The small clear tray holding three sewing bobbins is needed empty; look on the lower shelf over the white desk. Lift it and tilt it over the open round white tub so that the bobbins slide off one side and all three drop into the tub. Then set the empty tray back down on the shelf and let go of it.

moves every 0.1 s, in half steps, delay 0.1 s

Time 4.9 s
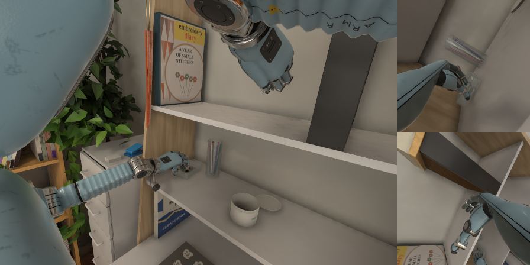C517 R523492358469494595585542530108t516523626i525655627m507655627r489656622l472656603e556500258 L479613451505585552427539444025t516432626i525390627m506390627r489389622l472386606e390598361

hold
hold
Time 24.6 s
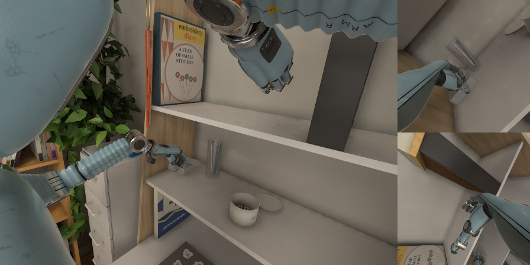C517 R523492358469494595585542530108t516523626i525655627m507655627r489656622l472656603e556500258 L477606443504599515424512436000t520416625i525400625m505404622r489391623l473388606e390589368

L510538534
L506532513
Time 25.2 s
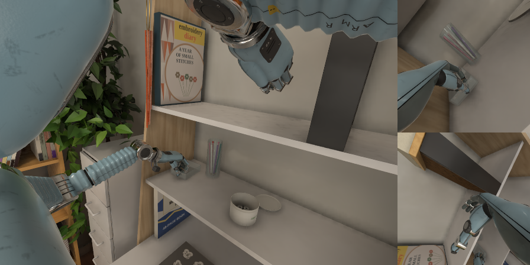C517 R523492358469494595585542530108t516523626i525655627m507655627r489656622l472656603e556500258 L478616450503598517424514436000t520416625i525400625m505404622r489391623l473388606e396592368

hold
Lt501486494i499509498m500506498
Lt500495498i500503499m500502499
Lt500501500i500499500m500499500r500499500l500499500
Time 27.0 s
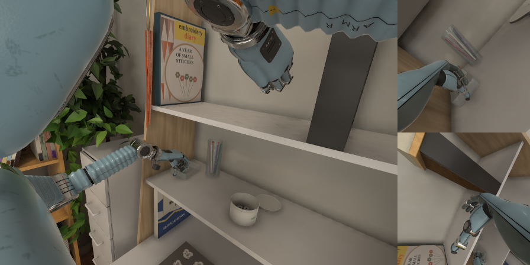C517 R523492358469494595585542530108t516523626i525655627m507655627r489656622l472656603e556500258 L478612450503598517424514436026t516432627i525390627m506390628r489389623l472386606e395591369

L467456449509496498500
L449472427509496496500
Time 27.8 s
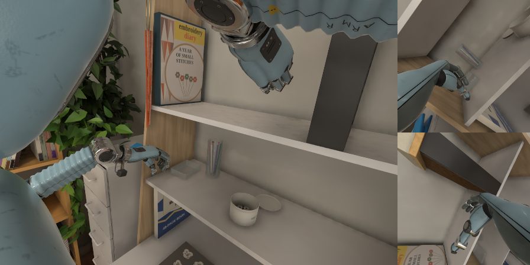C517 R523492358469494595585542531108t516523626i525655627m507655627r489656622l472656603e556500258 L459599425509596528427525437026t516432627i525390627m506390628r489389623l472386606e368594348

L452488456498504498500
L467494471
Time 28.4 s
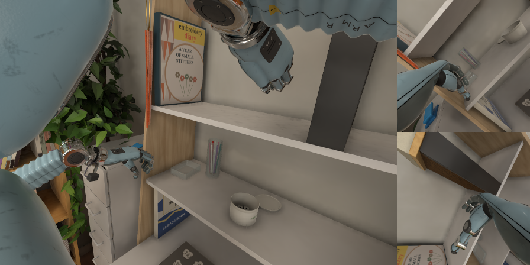C517 R523492358469494595585542530108t516523626i525655627m507655627r489656622l472656603e556500258 L445596412512595528426528439026t516432627i525390627m506390628r489389623l472386606e357592334

hold
hold
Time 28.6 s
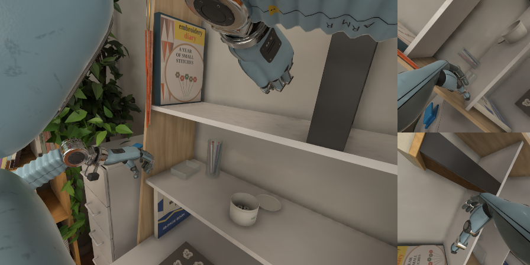C517 R523492358469494595585542530108t516523626i525655627m507655627r489656622l472656603e556500258 L445596412512595528426527439026t516432627i525390627m506390628r489389623l472386606e357592335

hold
hold
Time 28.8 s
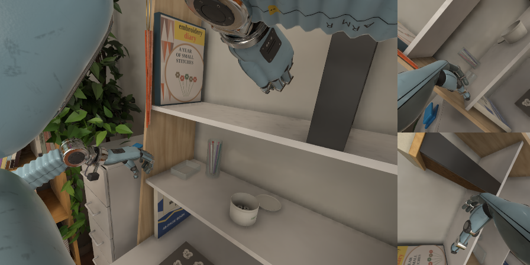C517 R523492358469494595585542530108t516523626i525655627m507655627r489656622l472656603e556500258 L445596412512595527426527438026t516432627i525390627m506390628r489389623l472386606e357592335

hold
hold
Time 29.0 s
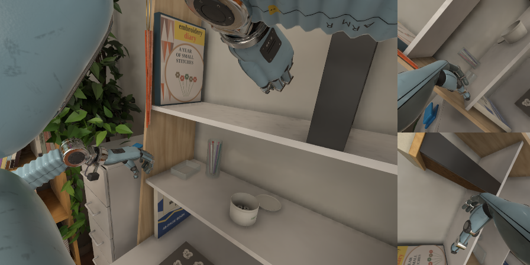C517 R523492358469494595585542530108t516523626i525655627m507655627r489656622l472656603e556500258 L445596412512595527426527438026t516432627i525390627m506390628r489389623l472386606e357592335

hold
hold
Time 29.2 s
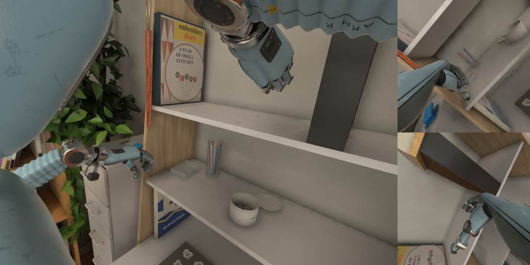C517 R523492358469494595585542530108t516523626i525655627m507655627r489656622l472656603e556500258 L445596412512595527426527438026t516432627i525390627m506390628r489389623l472386606e357592335

done
